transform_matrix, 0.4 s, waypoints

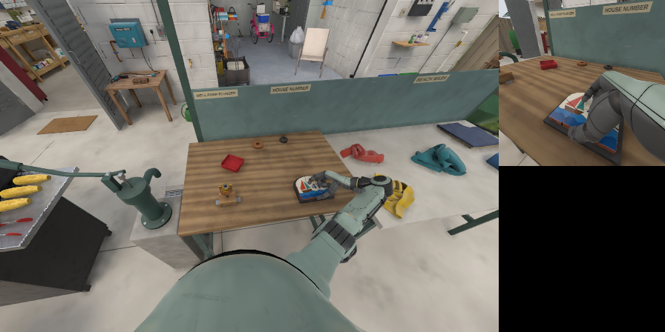R 554 -364 45, -3 60 -80, 95 26 15, 44, tips 19 13 149, 19 100 150, 8 52 89, -13 49 80. Base. Camera 109 -6 739, 67 -5 -74, -7 -100 0
matrix: -0.297 0.954 -0.035 0.554 0.759 0.258 0.598 -0.364 0.580 0.151 -0.801 0.045; gripper: 0.044; thumb: 0.019 0.013 0.149; index: 0.019 0.100 0.150; middle: 0.008 0.052 0.089; ring: -0.013 0.049 0.080
base: 0.000 0.000 0.000

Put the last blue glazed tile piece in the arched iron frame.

matrix: -0.292 0.955 -0.042 0.541 0.762 0.259 0.594 -0.390 0.579 0.141 -0.803 0.097; gripper: 0.067; thumb: 0.019 -0.004 0.149; index: 0.019 0.117 0.150
